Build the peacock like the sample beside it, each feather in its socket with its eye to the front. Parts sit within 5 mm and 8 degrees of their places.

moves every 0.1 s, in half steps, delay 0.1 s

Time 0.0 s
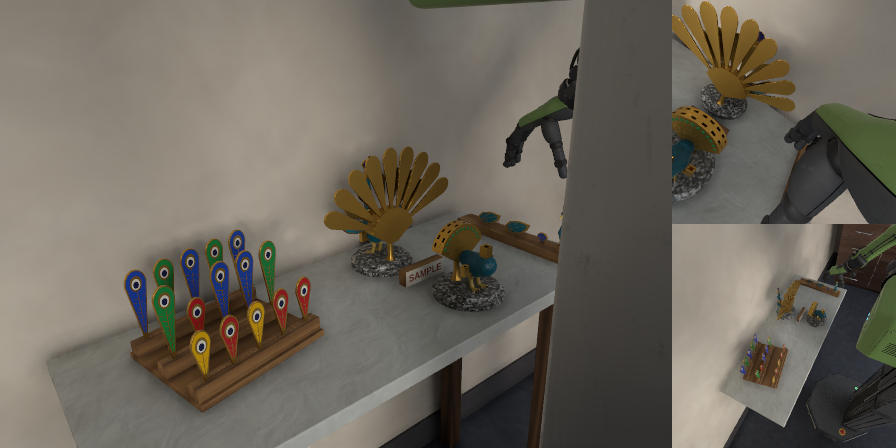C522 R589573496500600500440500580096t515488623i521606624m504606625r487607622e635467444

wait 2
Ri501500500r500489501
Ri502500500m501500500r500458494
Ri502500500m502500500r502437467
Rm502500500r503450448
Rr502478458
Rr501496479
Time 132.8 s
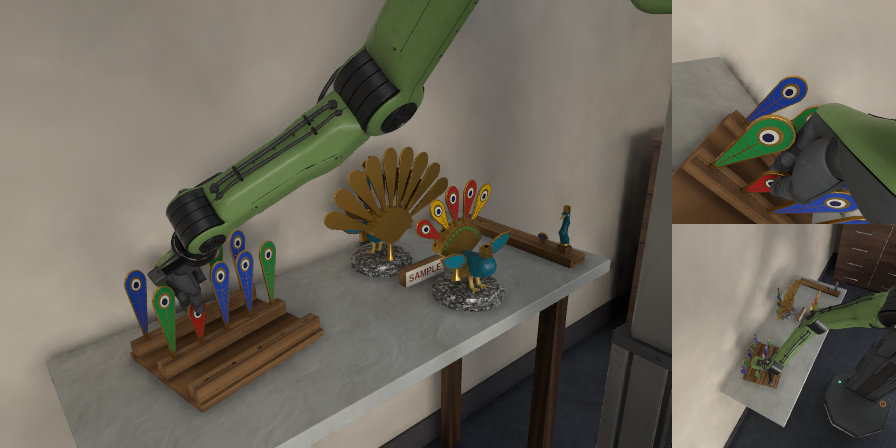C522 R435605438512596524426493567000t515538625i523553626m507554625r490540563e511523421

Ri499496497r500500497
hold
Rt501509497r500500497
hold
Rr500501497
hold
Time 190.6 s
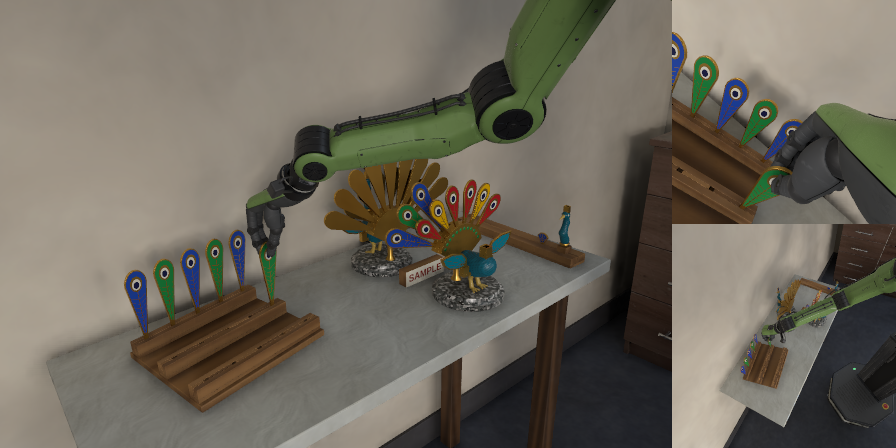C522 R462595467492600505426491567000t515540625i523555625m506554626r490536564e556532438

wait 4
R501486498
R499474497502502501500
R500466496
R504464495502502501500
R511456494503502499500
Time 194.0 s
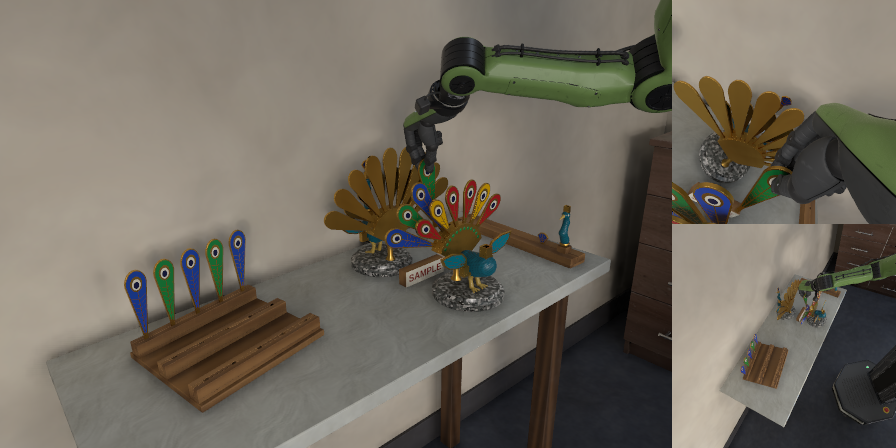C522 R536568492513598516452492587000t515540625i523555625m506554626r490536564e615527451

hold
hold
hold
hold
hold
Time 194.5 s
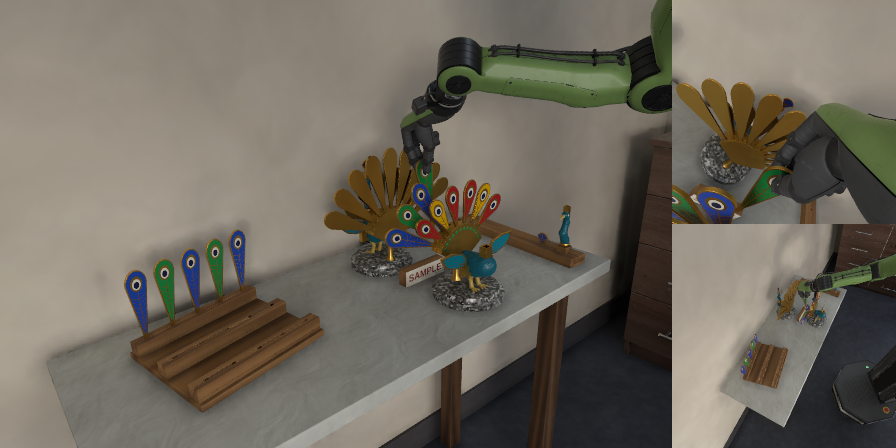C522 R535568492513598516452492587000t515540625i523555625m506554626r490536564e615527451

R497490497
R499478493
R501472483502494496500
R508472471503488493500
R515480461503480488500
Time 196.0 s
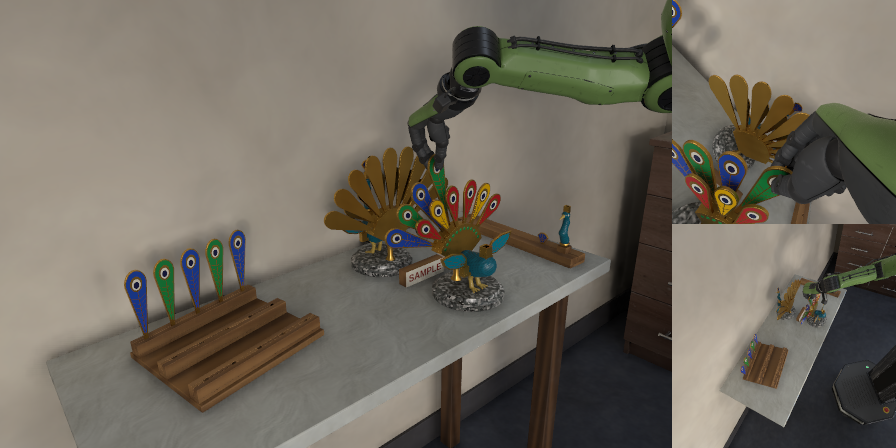C522 R539565483519596521438495578000t515540625i523555625m506554626r490536564e620527450

R504510502
R502506501
hold
hold
hold
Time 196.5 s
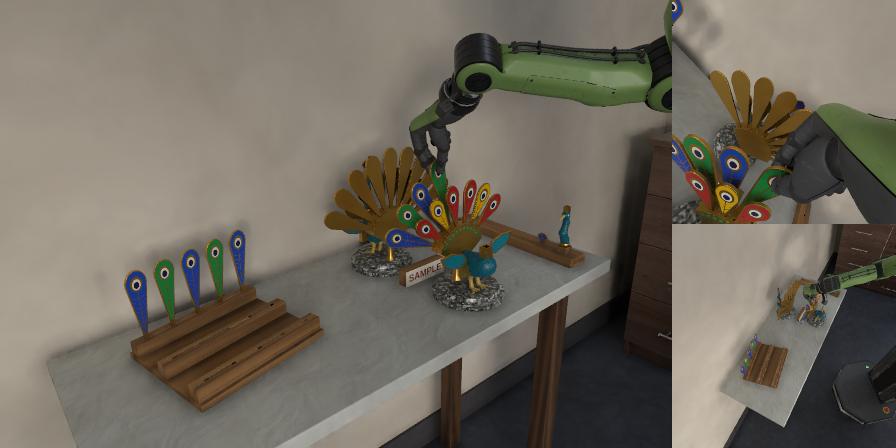C522 R540566484519596521438495578000t515540625i523555625m506554626r490536564e621527450

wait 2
R500506500
R502512501
R504518502498498499500
R506516502
R504510502
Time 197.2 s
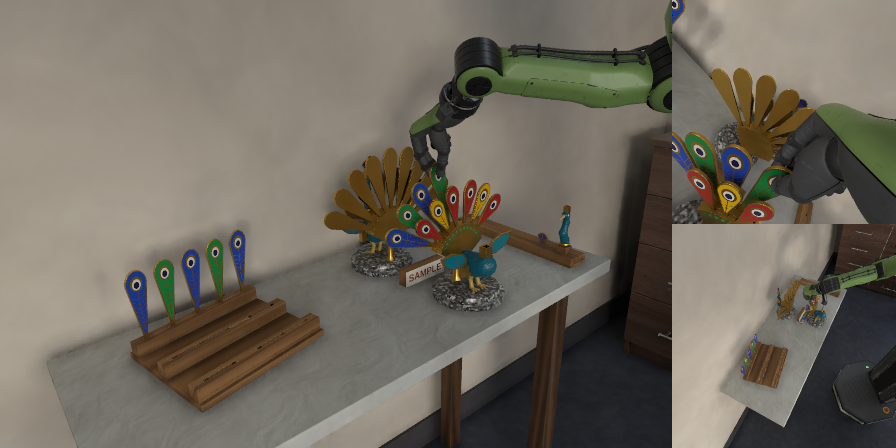C522 R540569484519596521437496578000t515540625i523555625m506554626r490536564e621527450

hold
R500500500
hold
Rt501509497i499496499m500496498r500499501
Rt500503499i500499499m500499499r500500501
R498500499t500499500i500501500m500501500r500500499
Rt500498500i500502500m500502500r500501499
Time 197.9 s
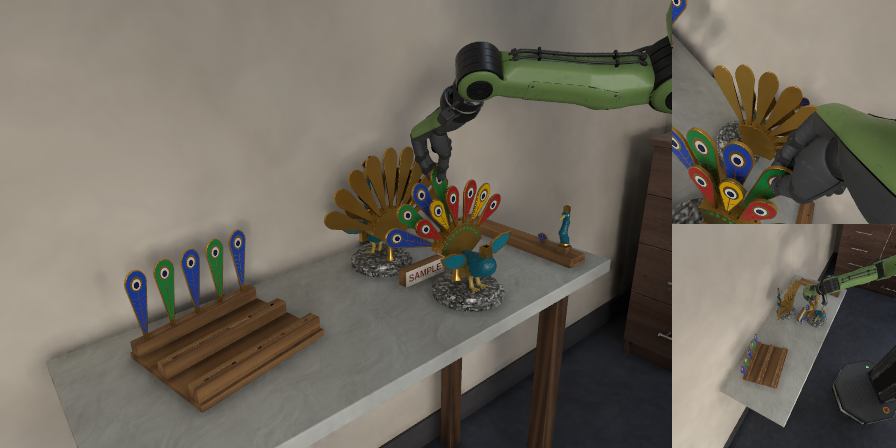C522 R541570485519596521437496577001t515539625i523556625m506555626r490535565e621527450

Rt500497500i500503500m500503500
Rt500496500i500504500m500504500
R501498498t500493500i500506500m500507500r500502501
R497486497i500504500m500505500r500503502
R495472496502502501500r500503502
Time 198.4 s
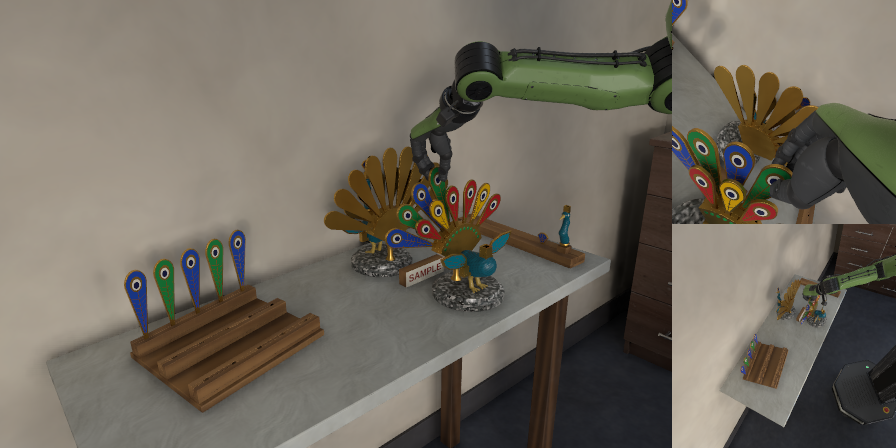C522 R541570484519596520437496577013t515533625i523561625m506561626r490537564e621527450

R497460503504508500500
R509460515504514500500r500501501
R533478540507524503500
R555498563510532507500
R563506571512532507500
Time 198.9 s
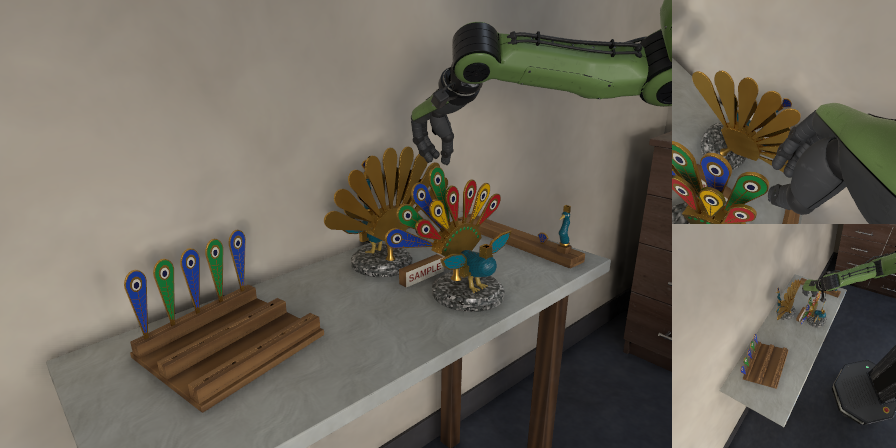C522 R544562490520595522448491585017t515531625i523563625m506563626r490540566e623521456

R556504566512528507500
R543500551511522505500
R527496534507514503500
R513496516
R505498504502502501500
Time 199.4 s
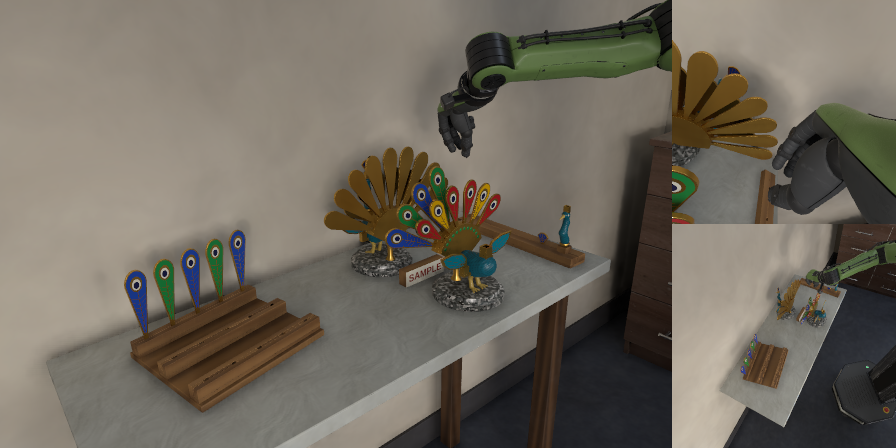C522 R555563503520594526466482592017t515531625i523563625m506563626r490540566e628513462

hold
hold
B501500501
B505500507
B513500520
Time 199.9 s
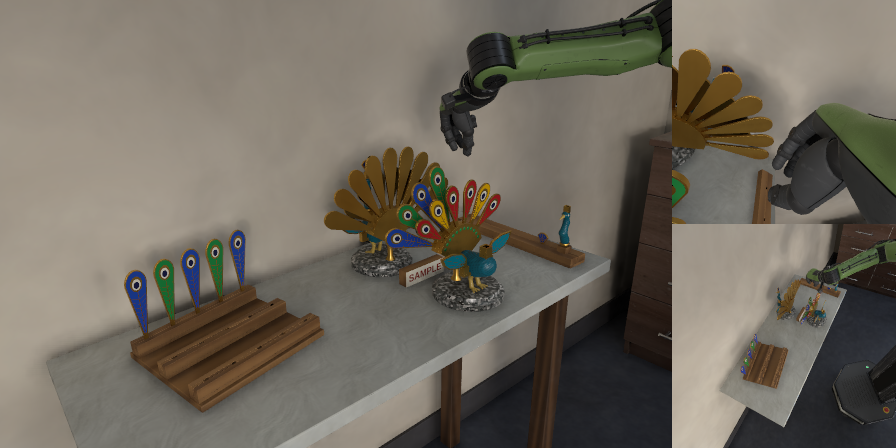C522 R555563503520594526466481592017t515531625i523563625m506563626r490540566e627513462

R496500500 B523501536
B532501550
R487502501 B540502560
B546503569
B551504576
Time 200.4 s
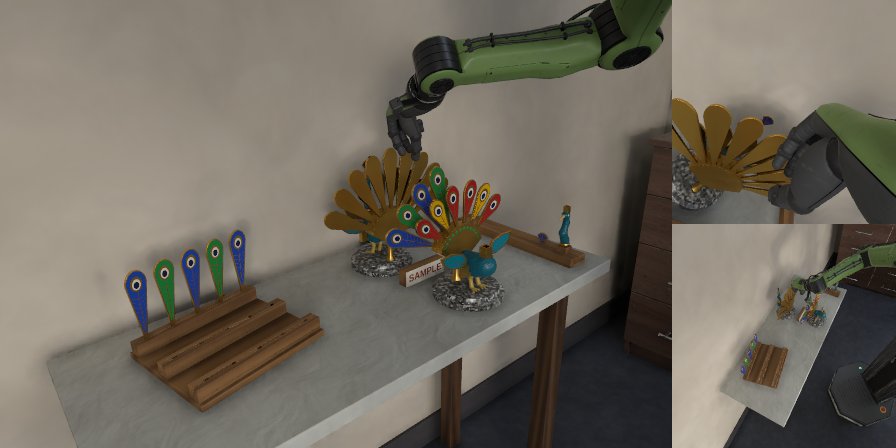C522 R518563496515594529452481586017t515531625i523563625m506563626r490540566e591513467

B553504578
R498498495 B552504577
B550504574
B546503568
R504498500 B541503559
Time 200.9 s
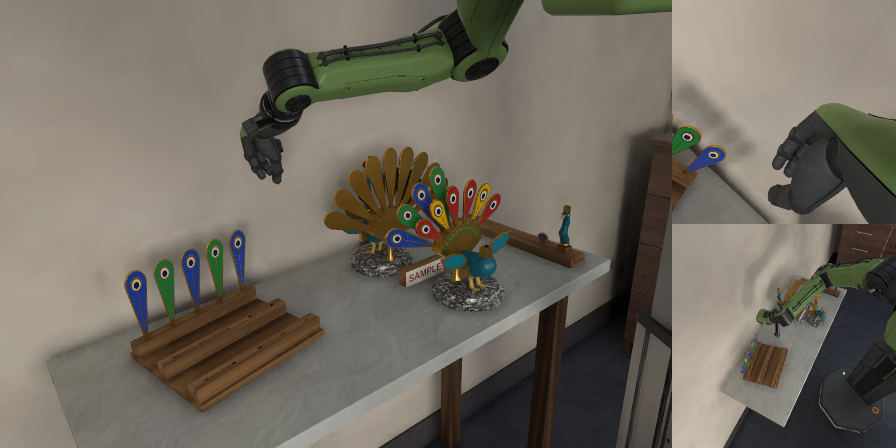C522 R455563468507594532430482570017t515531625i523563625m506563626r490540566e534513460

B533502548
B525501535
B515501520
R509498504
hold
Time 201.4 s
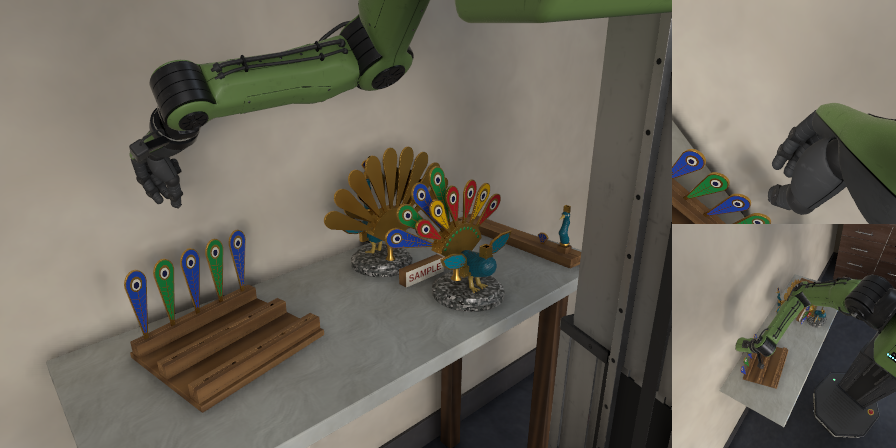C522 R427563448503594533422482559017t515531625i523563625m506563626r490540566e511513453

hold
hold
hold
R494512504498502499500
R496524514497502501500
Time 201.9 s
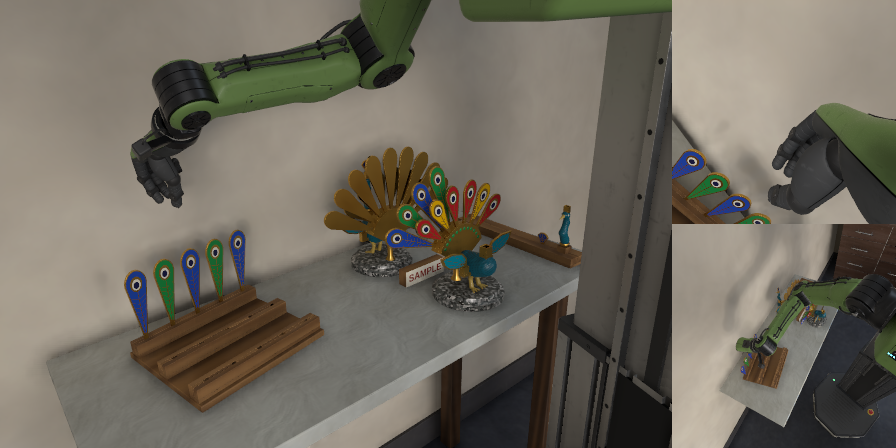C522 R428563449503594533422481560017t515531625i523563625m506563626r490540566e512513453

R498540525495504502500
R496554533493506501500
R497570542490508502500
R501578548490508502500
R505576544490506502500
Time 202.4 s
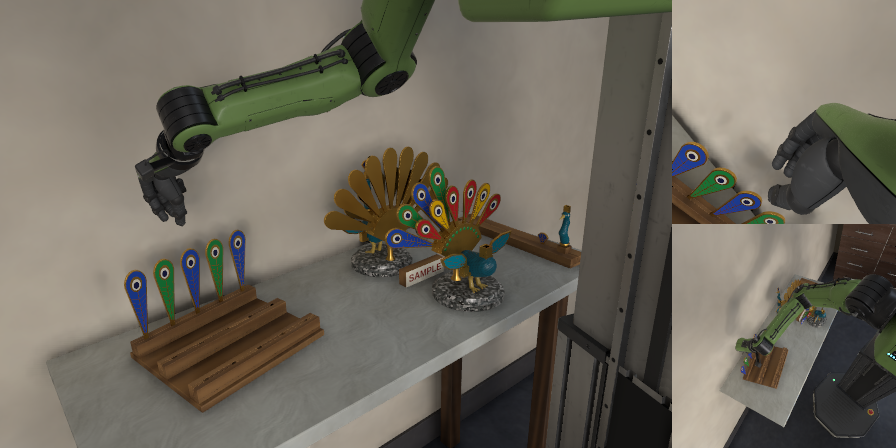C522 R427576457503596527425484564017t515531625i523563625m506563626r490540566e513516451

R504566530491504500500
R504554517494502499500
R500542509494500498500
R498534504496500498500
R499528502496498498500
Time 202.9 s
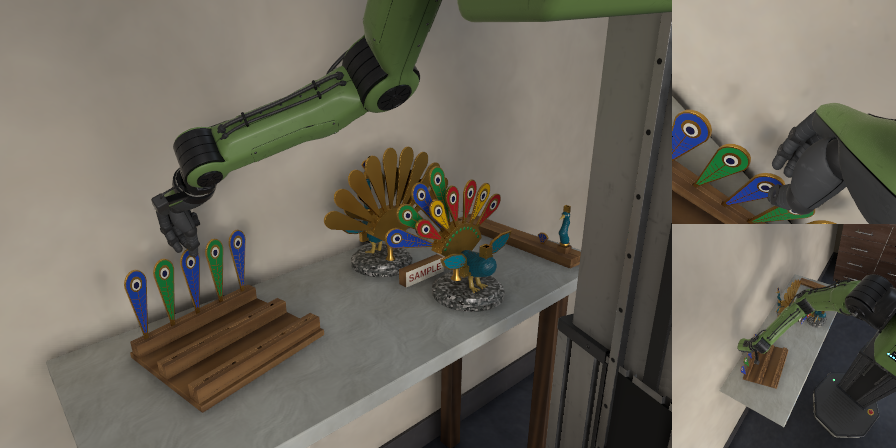C522 R428592462504598520427489567017t515531625i523563625m506563626r490540566e513521446

R500516500
hold
hold
hold
R500500500
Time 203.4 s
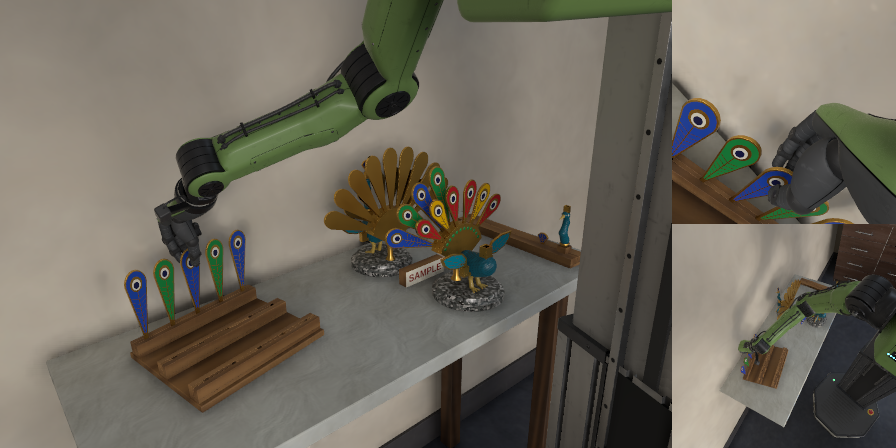C522 R428595462505598519426491567017t515531625i523563625m506563626r490540566e513522445

Rt500506500i500495500m500494500
hold
Rt500506500i500495500m500494500
Rt500506500i500494500m500494500
Rt500505500i500495500m500494500
Rt500506500i500494500
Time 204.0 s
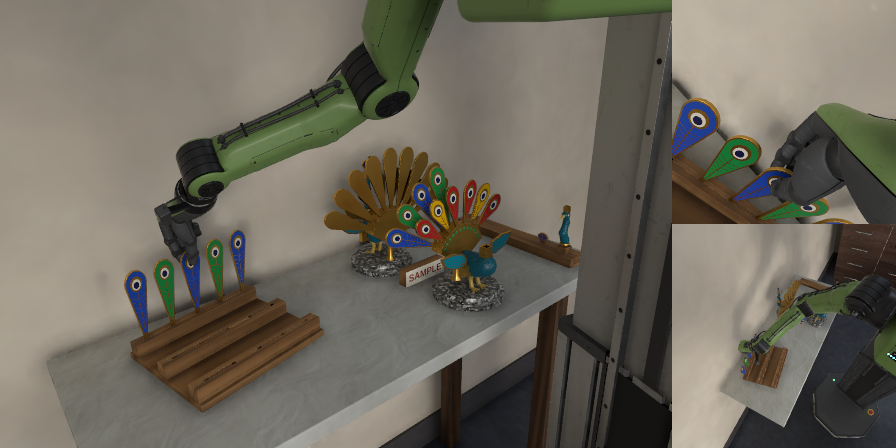C522 R428595462505598519426491567002t515538625i524555626m506554626r490540566e513522445

Rt501506498i500498499m500498498
Rt501510496i499497498m500496497r500501498
Rt502513495i499496498m499495497r500500497
Rt501512496i499495498m499494497r500500497
Rt501511496r500500497
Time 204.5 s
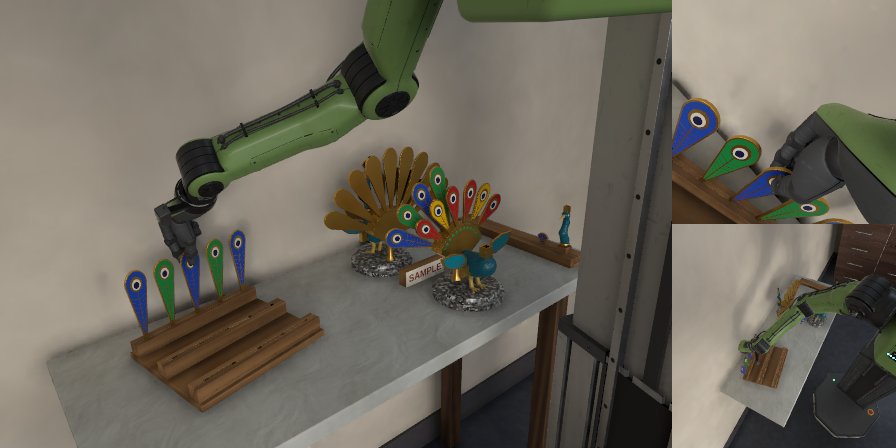C522 R428595462505598519426491567000t515540625i524555626m506554626r490540563e513522445

Rr500500497
hold
Rr500500497
hold
Rr500498499
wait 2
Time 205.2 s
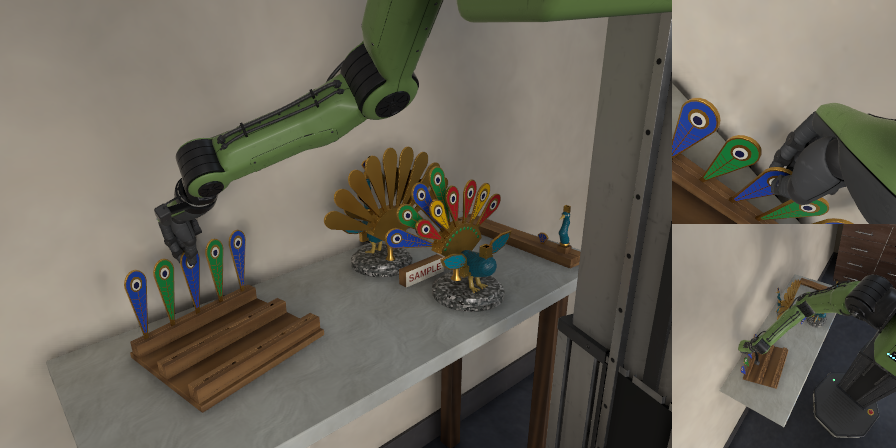C522 R428595462505598519426491567000t515540624i524554626m506554626r490537560e513522445

Rr500499500
Rr500499501
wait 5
R501486498502500501500
R502474494
R505466493503502503500
R506464492503502503500
R505454485506500502500
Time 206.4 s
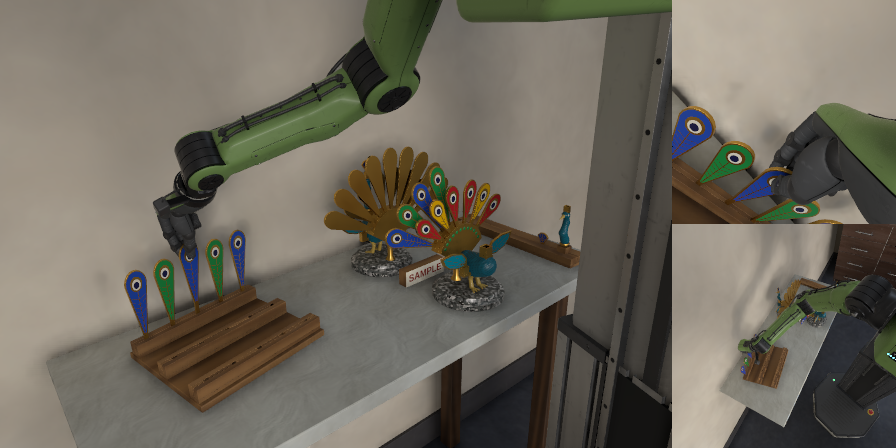C522 R428590462503598521427488567000t515540624i524554626m506554626r490537560e514519448

R503442473506500502500
R506426457506502502500
R505412443507500503500
R499400436507500505500
R490398437507500505500
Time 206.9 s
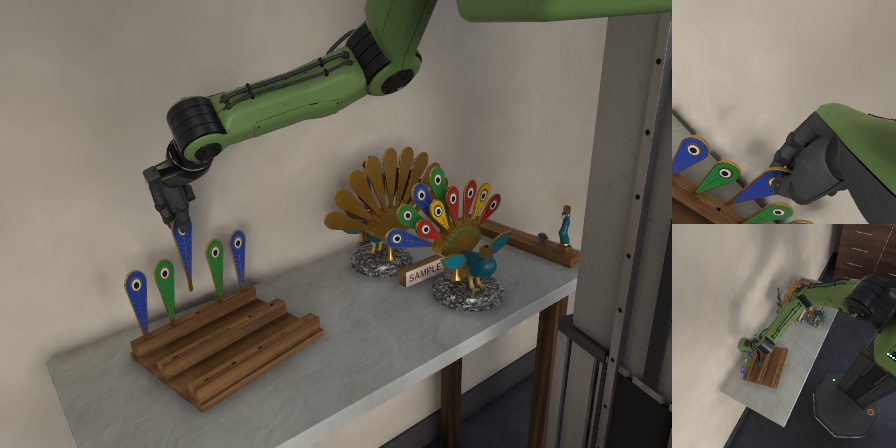C522 R429571452500596526427482566000t515540624i524554626m506554626r490537560e514513453

R459408449502500505500
R430426465499500506500
R413454484495500507500
R414476497493498506500
R434488502494498504500
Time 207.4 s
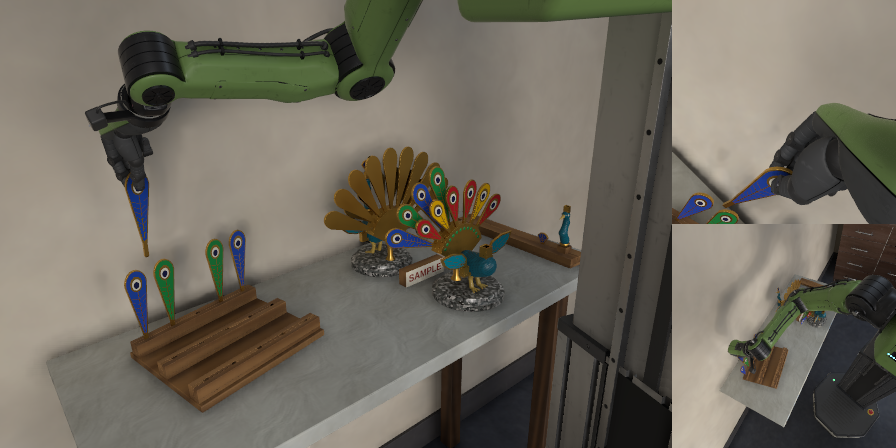C522 R415552442495597526429479567000t515540624i524554626m506554626r490537560e501518445

R457492503497498503500
R480496502498498504500
hold
hold
hold
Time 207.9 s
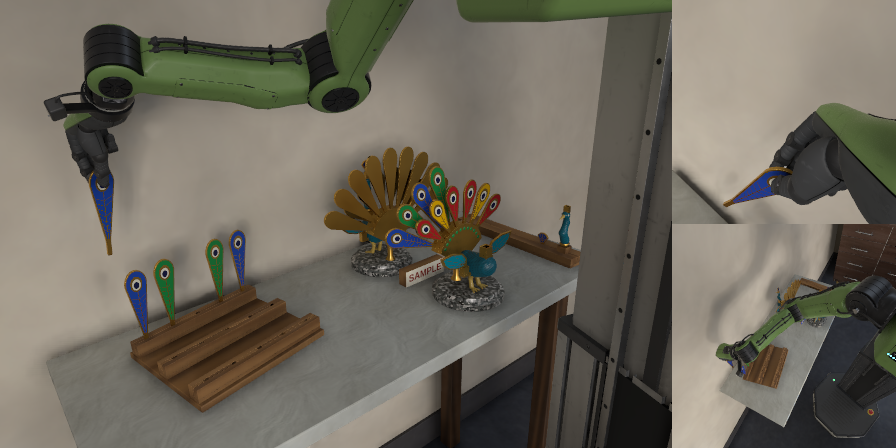C522 R406551443493597523428479566000t515540624i524554626m506554626r490537560e497519443

hold
hold
B498500499
B492500497
R500498500 B483500496
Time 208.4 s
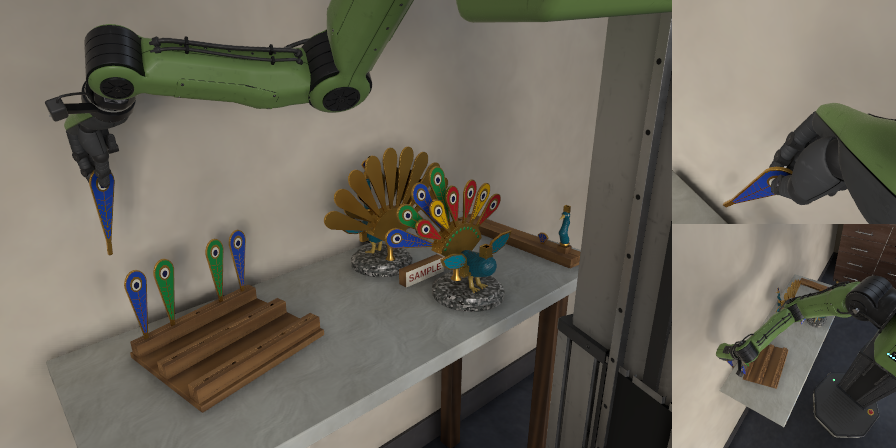C522 R407551443493597523428479566000t515540624i524554626m506554626r490537560e499519444

B474500497
R508496501 B466500500
B458499499
B451499497
B444499493
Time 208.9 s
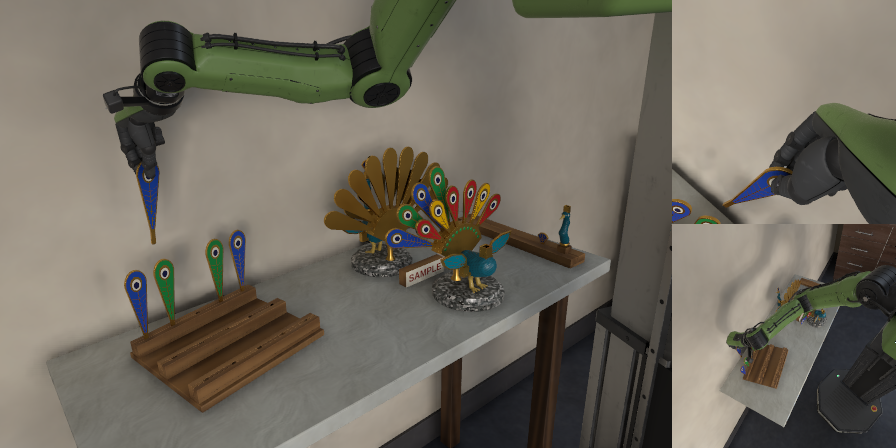C522 R429551454494597524431479569000t515540624i524554626m506554626r490537560e520519451

B439499489
B434499487
B430500485
B428500483
B427500482
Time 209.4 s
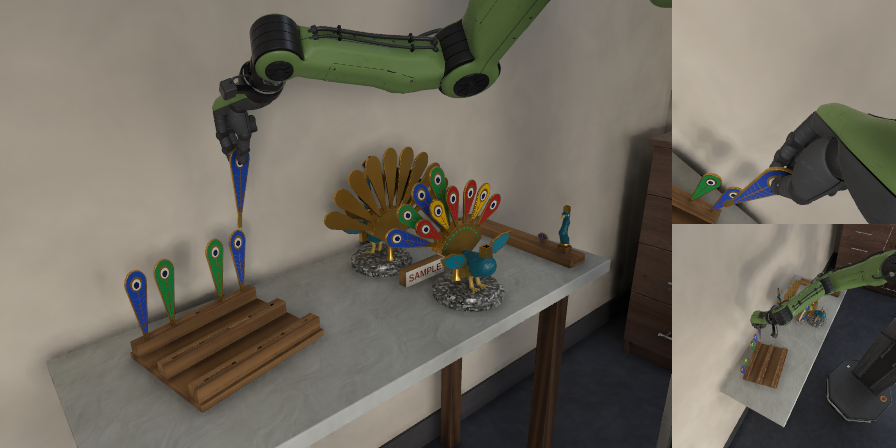C522 R464551469495597524434479572000t515540624i524554626m506554626r490537560e559519462

B427500482
B427500481
B429500481
B433500481
B436500482
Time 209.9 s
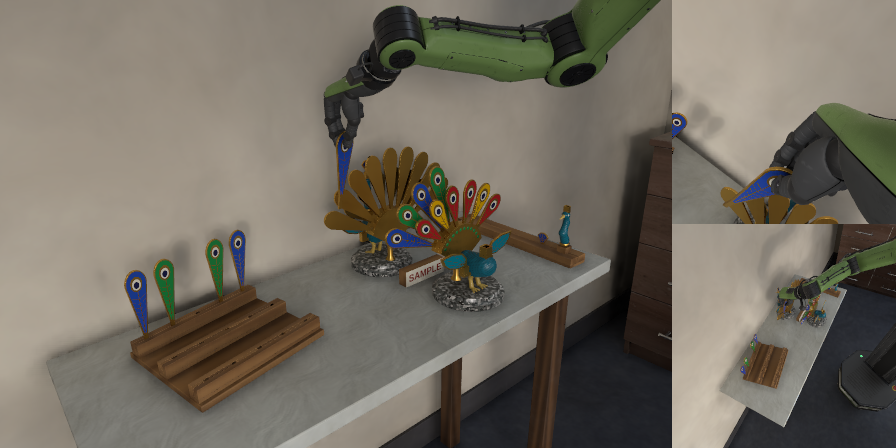C522 R508551484496597524439479576000t515540624i524554626m506554626r490537560e601519471

B442500484
B448500485
B455500486
B462500489
B470500492
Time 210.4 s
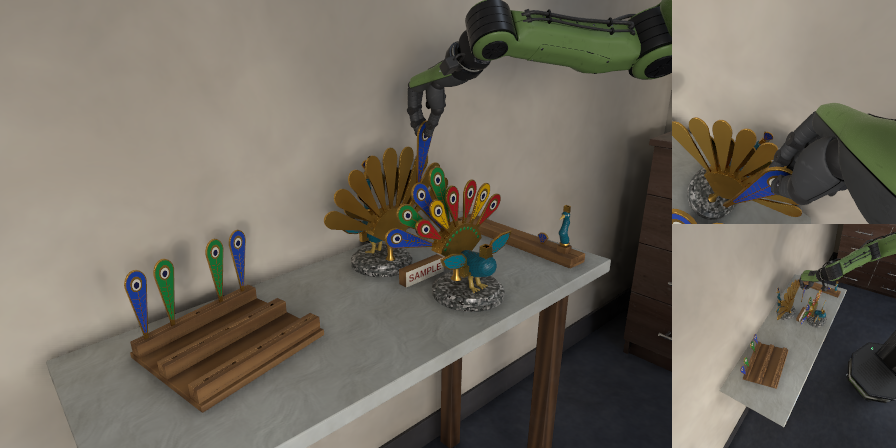C522 R541551494497597524443478579000t515540624i524554626m506554626r490537560e632519477

B478500494
B488500496
hold
hold
hold
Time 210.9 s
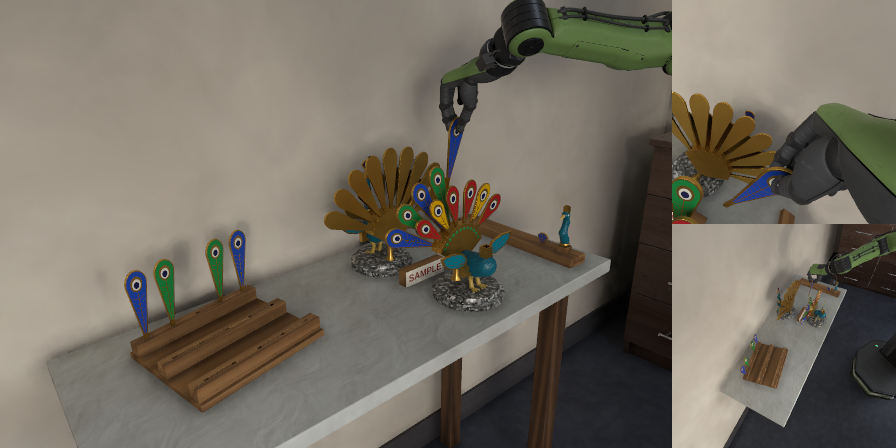C522 R551551497497597524444478580000t515540624i524554626m506554626r490537560e639519478

hold
hold
hold
hold
hold
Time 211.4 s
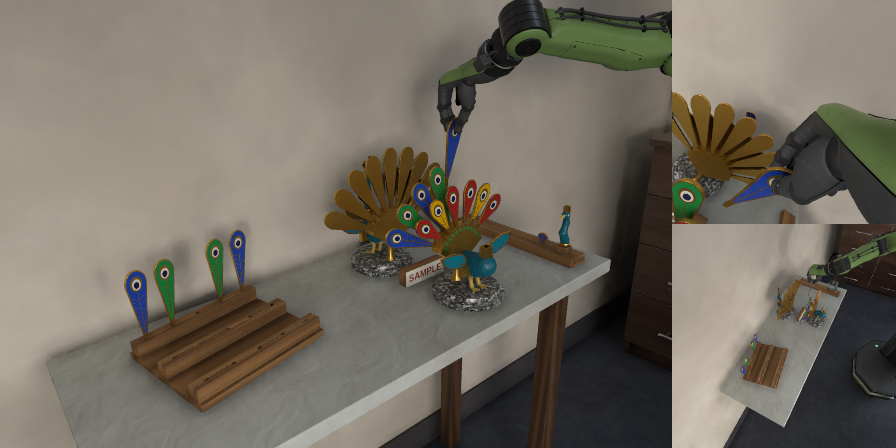C522 R551551497497597524444478580000t515540624i524554626m506554626r490537560e639519478

R497514492496500494500
R497528481492500488500
R497538472489498484500
R496542470489496484500
R496538479491496490500
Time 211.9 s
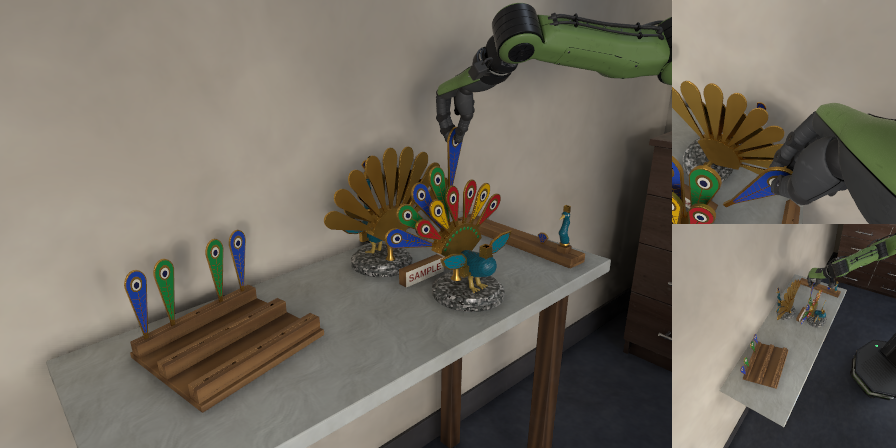C522 R550558492507598518441489580000t515540624i524554626m506554626r490537560e635523472

R497530492
R500516500498500499500
hold
hold
hold
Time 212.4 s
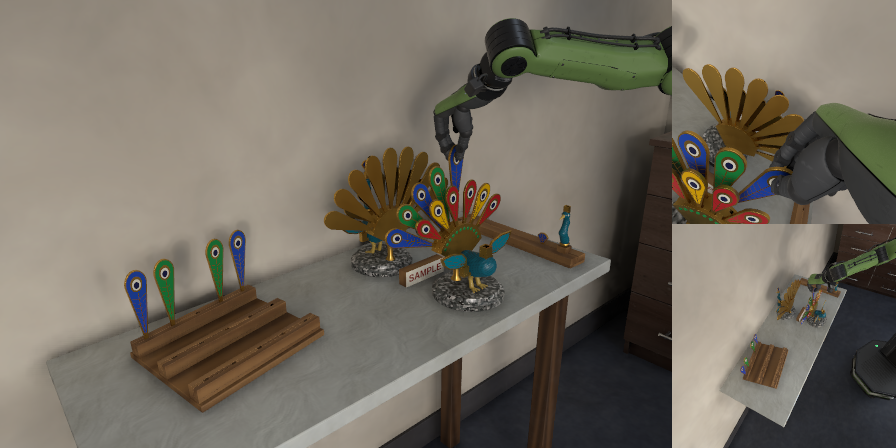C522 R550562491509598516441492580000t515540624i524554626m506554626r490537560e635525470

R500504500
R499510502499500497500
R499512502
R498510499
R500506500
